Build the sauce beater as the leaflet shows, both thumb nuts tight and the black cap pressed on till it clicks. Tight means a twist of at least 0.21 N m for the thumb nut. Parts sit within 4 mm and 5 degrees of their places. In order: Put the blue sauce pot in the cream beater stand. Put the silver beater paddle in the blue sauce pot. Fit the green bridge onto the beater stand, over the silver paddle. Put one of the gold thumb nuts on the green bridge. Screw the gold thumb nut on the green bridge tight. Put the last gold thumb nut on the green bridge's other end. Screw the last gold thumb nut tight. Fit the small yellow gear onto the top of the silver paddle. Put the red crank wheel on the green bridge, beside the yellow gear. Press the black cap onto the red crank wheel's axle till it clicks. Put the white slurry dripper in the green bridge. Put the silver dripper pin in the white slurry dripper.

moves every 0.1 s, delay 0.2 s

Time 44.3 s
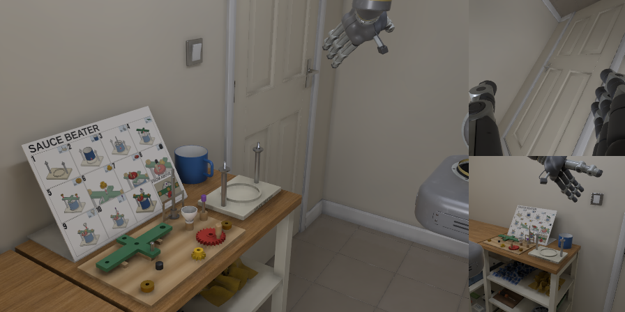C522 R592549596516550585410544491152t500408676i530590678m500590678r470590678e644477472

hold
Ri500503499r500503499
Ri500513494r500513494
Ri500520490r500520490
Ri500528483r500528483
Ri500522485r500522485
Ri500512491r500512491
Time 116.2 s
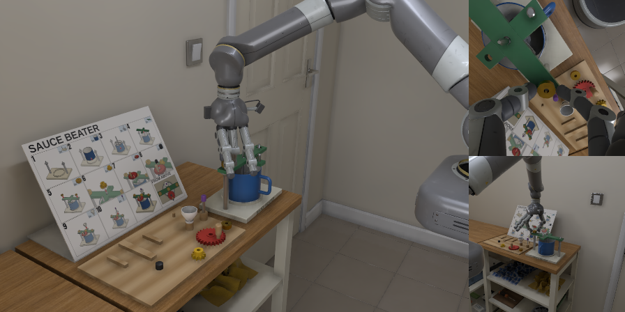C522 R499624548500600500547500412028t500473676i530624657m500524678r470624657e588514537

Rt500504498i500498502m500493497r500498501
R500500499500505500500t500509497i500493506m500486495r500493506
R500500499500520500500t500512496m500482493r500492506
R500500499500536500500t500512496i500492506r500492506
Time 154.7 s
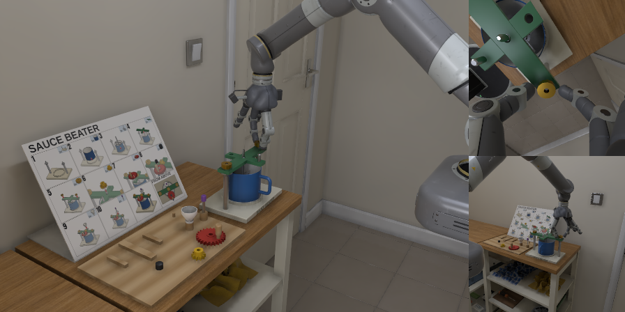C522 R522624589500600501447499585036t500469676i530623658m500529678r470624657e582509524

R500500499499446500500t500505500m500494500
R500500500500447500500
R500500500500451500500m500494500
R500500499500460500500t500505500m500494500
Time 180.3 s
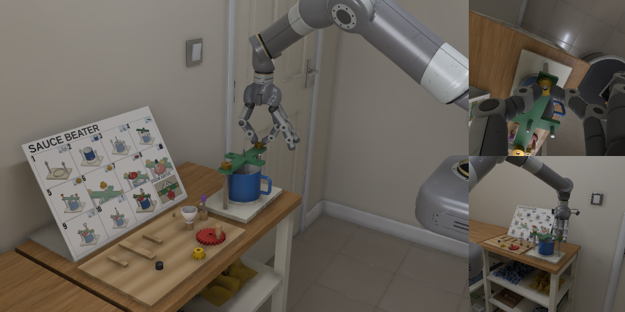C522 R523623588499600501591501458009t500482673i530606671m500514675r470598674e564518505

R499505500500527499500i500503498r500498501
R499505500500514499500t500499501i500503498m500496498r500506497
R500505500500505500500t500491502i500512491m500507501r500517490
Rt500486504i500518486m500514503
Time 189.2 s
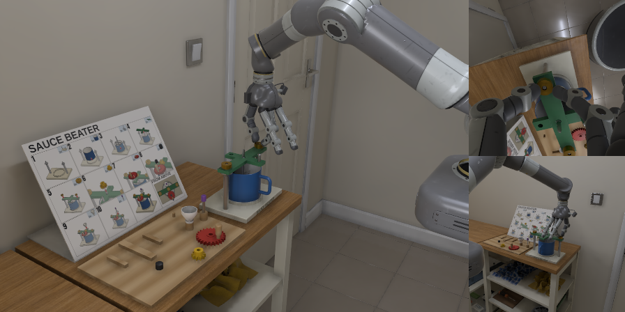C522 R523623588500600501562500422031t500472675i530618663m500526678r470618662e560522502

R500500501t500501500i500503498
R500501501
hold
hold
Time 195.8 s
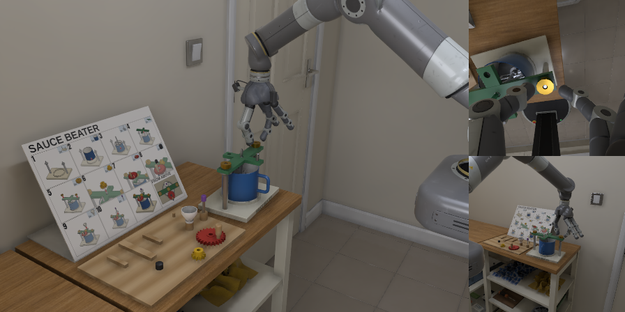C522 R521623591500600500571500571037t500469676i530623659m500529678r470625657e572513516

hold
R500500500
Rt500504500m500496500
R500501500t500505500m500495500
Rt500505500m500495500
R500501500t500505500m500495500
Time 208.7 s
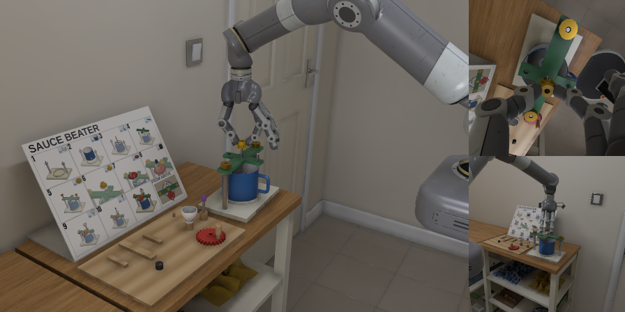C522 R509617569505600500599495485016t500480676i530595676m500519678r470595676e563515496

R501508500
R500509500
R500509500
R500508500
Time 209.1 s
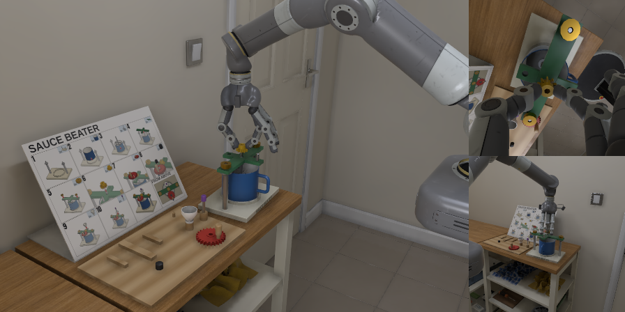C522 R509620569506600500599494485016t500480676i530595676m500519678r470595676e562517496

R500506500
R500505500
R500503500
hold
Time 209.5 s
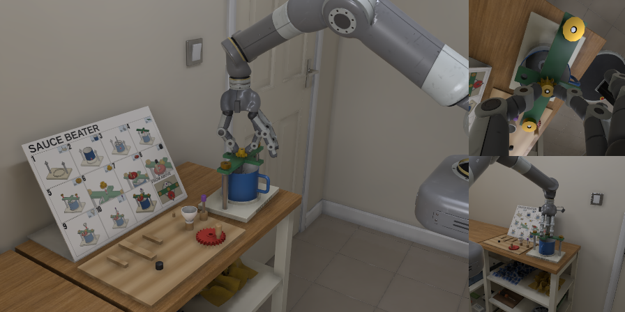C522 R509623569506600500599494485016t500480676i530595676m500519678r470595676e561518496

hold
Rt500505498m500490496
Rt500499500m500499500
Rt500498500m500502500
Rt500497500m500503500
R500500500t500497500m500504500
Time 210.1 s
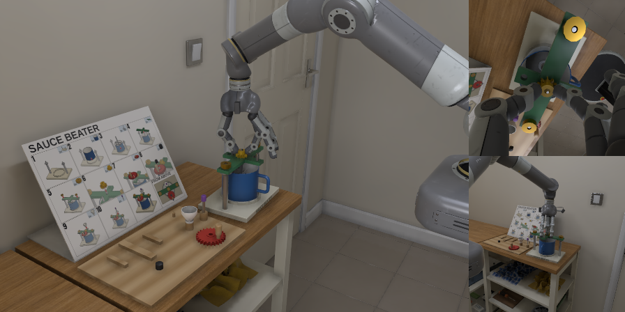C522 R509623569505600500599495485018t500479676i530595676m500520678r470595676e561518496

Rt500492500i500508496m500508500r500509496
Rt500489500i500519490r500517491
Rt500492500i500520488r500520488
Rt500496500i500518488r500519487
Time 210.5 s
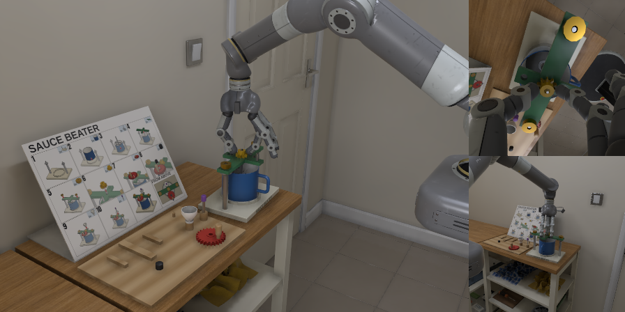C522 R509623569505600500599495485031t500472676i530603672m500527678r470603673e561518496

R500495497i500512490m500501500r500513490
R499488492501499500500i500509493r500509493
R497484483502497500500r500505496
R494487471505494499500i500503498
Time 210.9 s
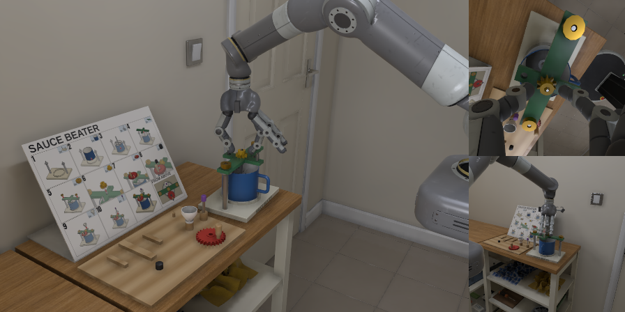C522 R508621568505600500599495486037t500468676i530622659m500529678r470621660e562516495

R491492461508491499500t500502500m500497499r500501499
R490497452509489499500t500505499i500497502m500491498r500498501
R490500448510488499500t500502499i500499500m500497499r500501499
R490503449511487500500t500501500i500501499m500502501r500503497
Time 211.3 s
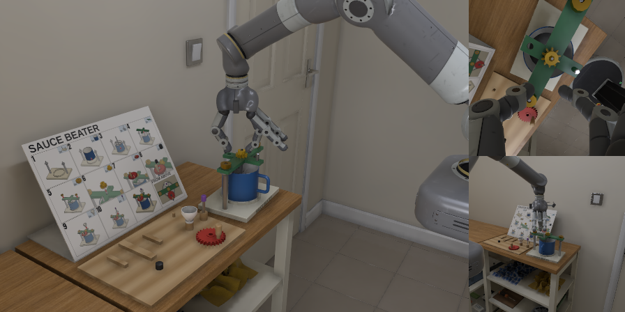C522 R505617551505599511600495498033t500470676i530624658m500526677r470622659e566509479

R489506448511487501500m500504501r500503497
R490508448511487501500r500505496
R490512449511487501500
R491517452511488502500
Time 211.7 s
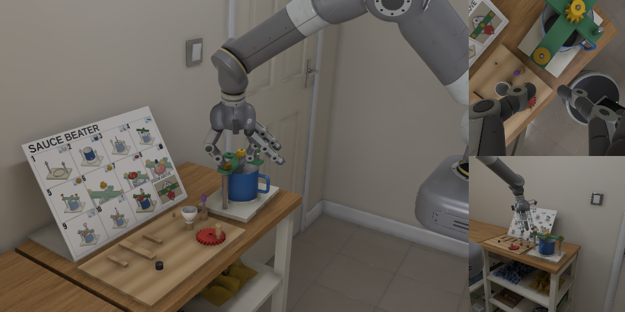C522 R502619531500597526599496515033t500471675i530625657m500527678r470621661e571506463

R492525457510488503500
R493532463510488503500r500502498
R495534473509489503500
R497533484506492503500
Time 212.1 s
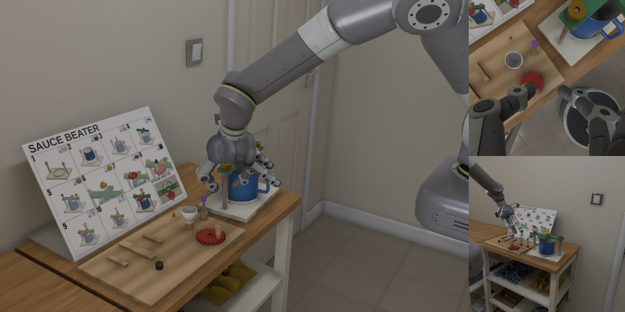C522 R498630509488590542593496536033t500471676i530625657m500527678r470624658e576511439

R500528492504495502500
R501520497
R500512498
R500506500500499500500
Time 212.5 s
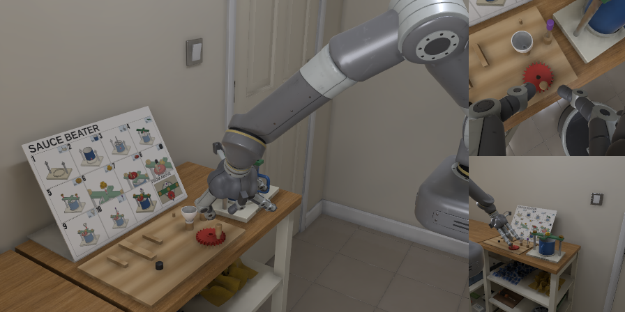C522 R497641505482586547590495543034t500471676i530625657m500527678r470623659e574518432

R500502501
hold
R500500500
hold
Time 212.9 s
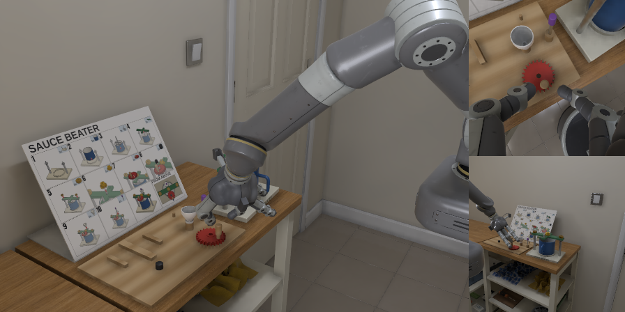C522 R497644504481586547590495544034t500471676i530625657m500527678r470623659e573520431

R500500500
R499505501
R498514504
R498518506
R498515505
R499509503499500501500t500504500m500495500r500502498
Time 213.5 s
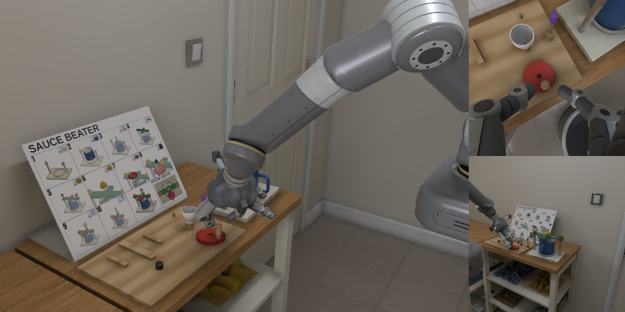C522 R497647505481586547590495544034t500471676i530625657m500527678r470623659e571522431

R500506502
R500503502500500500500t500504500m500495500
Rt500504500m500495500
Rt500504500m500495500
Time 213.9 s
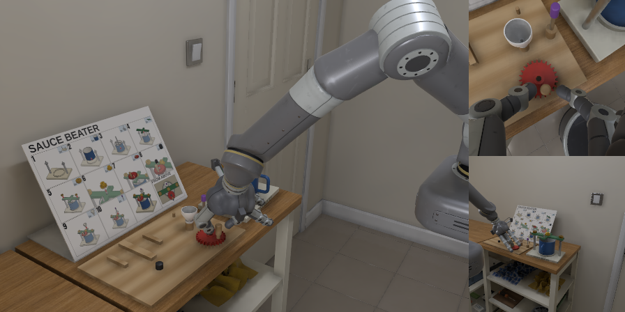C522 R496652507481587546590496544028t500473676i530625657m500524678r470622659e568524433

Rt500504500m500495500
Rt500504500m500495500
Rt500504500m500495500
Rt500504500m500495500
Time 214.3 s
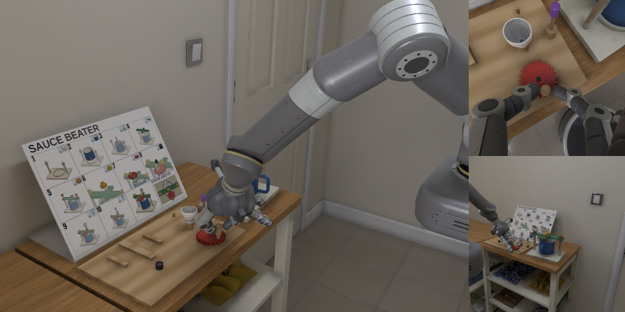C522 R496652507481587547590496544018t500477676i530625657m500519678r470622660e568525433

R500498500t500505498i500497502m500490496r500502498
R500495500t500512495i500493506m500480491r500498502
R500492500t500518492i500493506m500472485r500494505
R501490501i500492506r500492506
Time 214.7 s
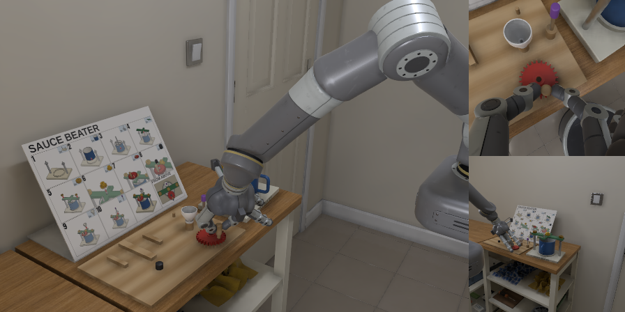C522 R496651507481587547590496544013t500479676i530623658m500515678r470621660e568525433

R503487502t500519492i500492506m500473486r500492506
R505485504i500492506m500473487r500494504
R504488504i500492505r500498501
R502494502i500492505
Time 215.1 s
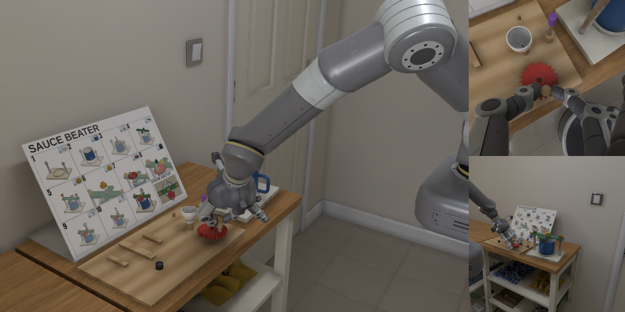C522 R497645508481587547590496544011t500480675i530613667m500514677r470608670e571520433

Ri500492505r500502498
Ri500492505
R500500500i500492504r500504497
R503495503
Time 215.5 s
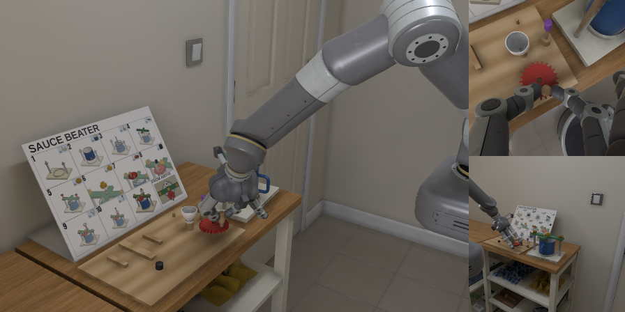C522 R497644508481587547590496544011t500480675i530603673m500514677r470603674e572519433

R508487507
R514480512500499500500i500497501
R519475517
R524473522500499500500
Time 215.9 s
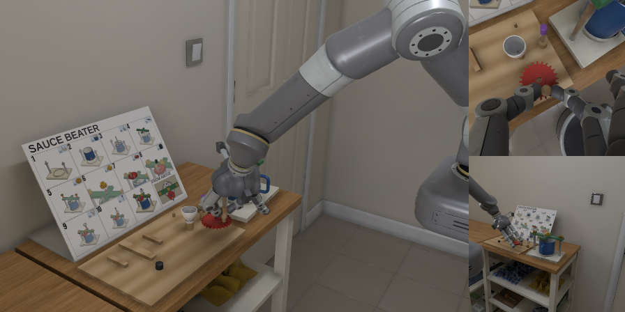C522 R501639511481586546590496544011t500480675i530597675m500514677r470602674e575514435

R528472525500499500500
R530472528500498500500
R530472529
R528473531500499499500e524475523
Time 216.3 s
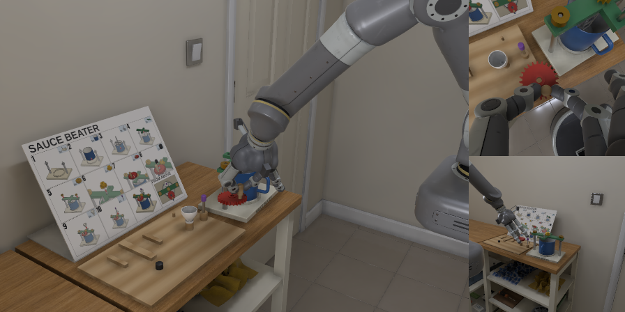C522 R512627522479587546588496547011t500480675i530595676m500514677r470602674e583501443

R526473532500499499500e523477525
R522472535501499500500e521479525
R518473538501499500500e518483525
R513475539
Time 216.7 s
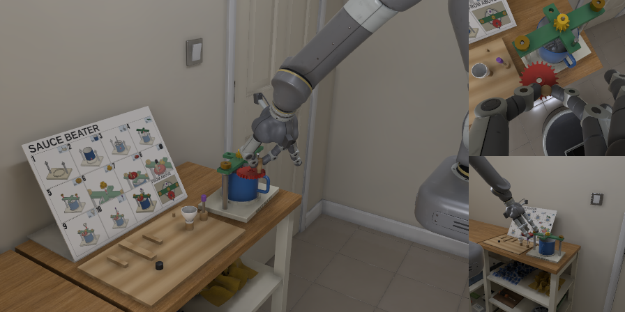C522 R523614537478586545587496549011t500480675i530595676m500514677r470602674e594490455

R507478540500499500500
R503487536
R503502529
R501512518501500500500
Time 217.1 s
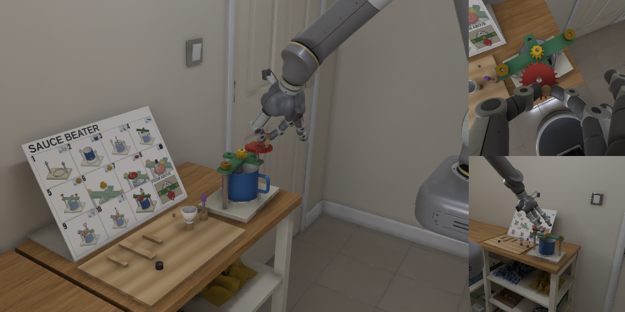C522 R526605553478586545587496550011t500480675i530595676m500514677r470602674e598486464

R500514507
R500510501
R501505500
R500503499
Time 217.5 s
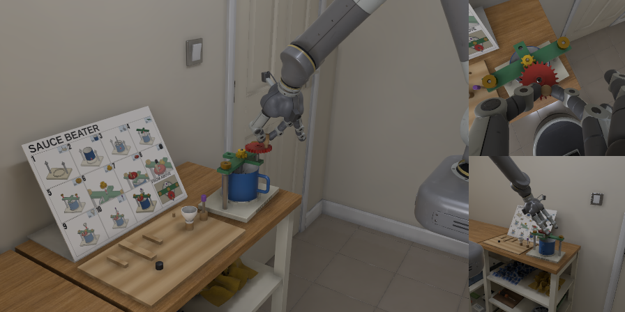C522 R527610559478586546586496550011t500480675i530595676m500514677r470602674e593488471

hold
hold
hold
R500502500502499501500
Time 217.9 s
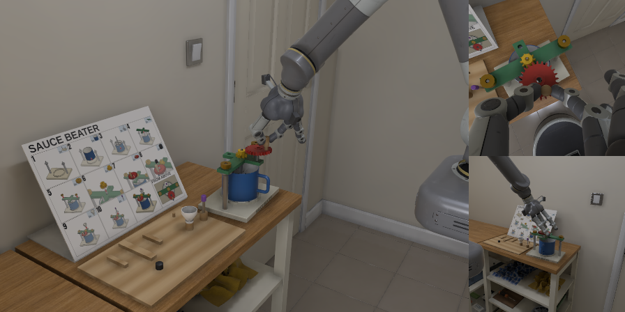C522 R527611559478586546586496550011t500480675i530595676m500514677r470602674e592488471

R500505500503499503500
R500507499502499502500
R500507500
R500507500
R500507500
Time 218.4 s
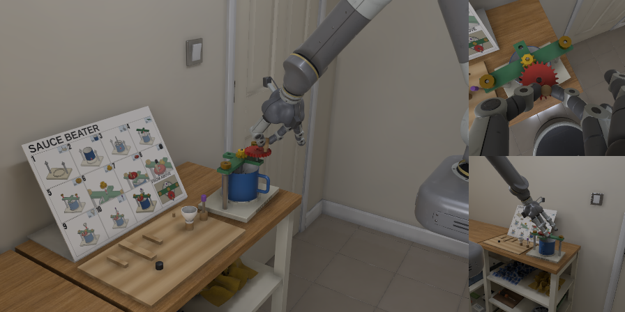C522 R527614559475584548586496551011t500480675i530595676m500514677r470602674e591489470

R501508500
R501508500
R500506500
R500504500
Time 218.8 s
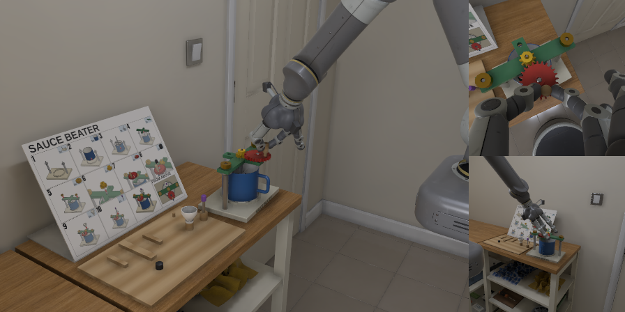C522 R527617559475584548586496551011t500480675i530595676m500514677r470602674e589490471

R500502500
hold
hold
Rt500509497m500486495r500503498
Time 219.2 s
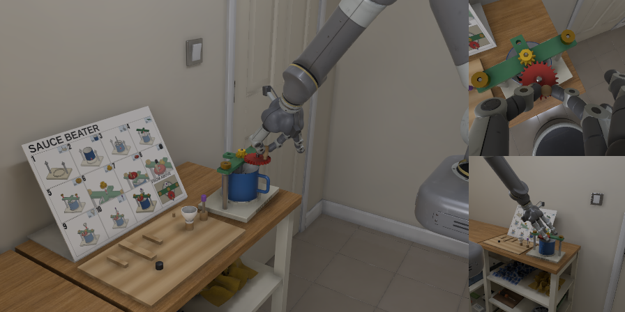C522 R527619559475584548586496551012t500480675i530595676m500515678r470601675e588491471

Rt500499500m500499500r500501500
Rt500498500m500501500
Rt500497500m500502500
Rt500497500m500503500
Rt500492500i500508496m500510500r500507496
R500499500i500516491r500513491
Rt500496500i500517490m500507500r500511492
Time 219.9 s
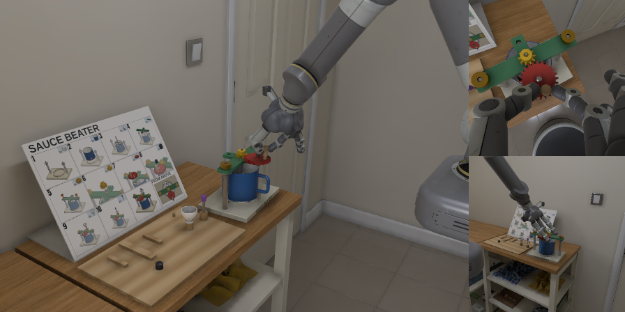C522 R527619559475584548586496551017t500477676i530595676m500517678r470602674e588491471

Ri500516490r500510493
R501496498i500513491r500512491
R502488494i500510492r500510492
R501481486499499500500i500507494r500506494
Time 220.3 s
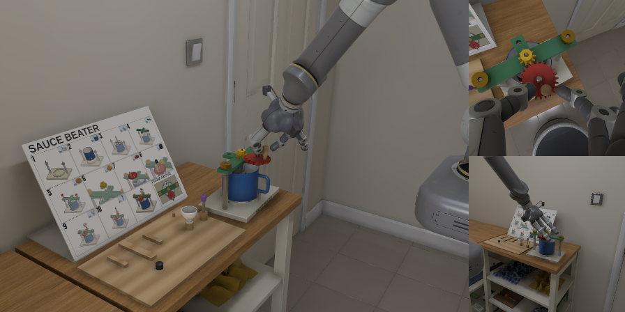C522 R527618559475584548586496551032t500471676i530613666m500526678r470614666e588491471

R498479476498498499500i500505496
R493487466496497498500t500499500m500501500r500503497
R486500459494496496500r500503497
R481510457493495496500r500503497
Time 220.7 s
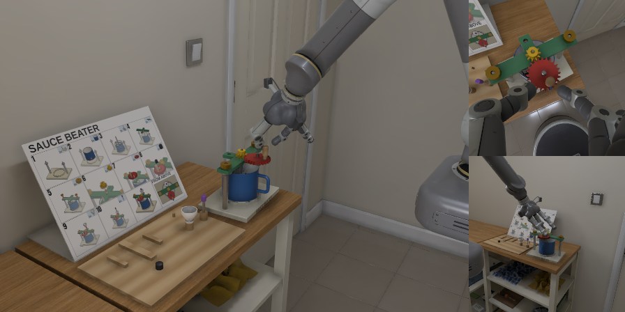C522 R527610551475586545585497553032t500471676i530624657m500527678r470620661e597487465

R476517457493494496500r500503497
R474520459493494495500r500503497
R471521462493494495500r500503497
R468521464492494496500r500503497
